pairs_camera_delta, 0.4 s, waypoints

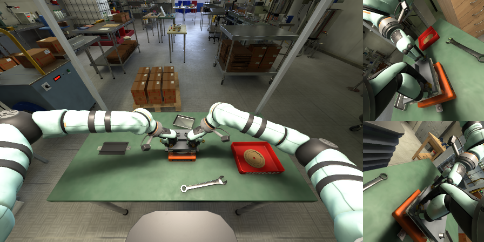R 55 111 554, 2 68 73, -99 9 -7, 4, tips 11 27 104, 13 51 105, 6 37 55. L -50 109 555, -1 69 72, -94 23 -23, 4, tips 13 -27 104, 13 -52 105, 6 -37 54. Base. Head 0 42. Camera 599, 0 -69 -73

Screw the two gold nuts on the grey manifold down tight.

R: position x=+0 y=-2 z=+1 rotation rx=+0.5 ry=+31.8 rz=+34.3 grip=-4 thumb thumb_x=+4 thumb_y=+15 thumb_z=-5 index index_x=+2 index_y=-13 index_z=-5 middle middle_x=+0 middle_y=+1 middle_z=-2 | L: position x=+1 y=+1 z=-2 rotation rx=+0.0 ry=+31.3 rz=+32.5 grip=-4 thumb thumb_x=+1 thumb_y=-14 thumb_z=-5 index index_x=+2 index_y=+14 index_z=-5 middle middle_x=+0 middle_y=-1 middle_z=-2 | base forward=+0 left=+0 turn_left=+0.0
